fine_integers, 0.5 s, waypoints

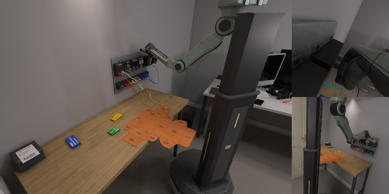R 725 283 295, 28 9 -96, 61 -79 10, 4, tips 21 39 128, 24 71 131, 8 54 76, -14 52 67. Base. Camera -739 787 689, 85 -26 -45, -30 -95 0
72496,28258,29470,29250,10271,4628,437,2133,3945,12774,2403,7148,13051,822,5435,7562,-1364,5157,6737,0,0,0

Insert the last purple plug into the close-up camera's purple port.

72881,28998,29629,29530,9056,4727,0,2789,6624,11189,3111,4452,11053,825,5433,7573,-1367,5153,6746,5,1,-1
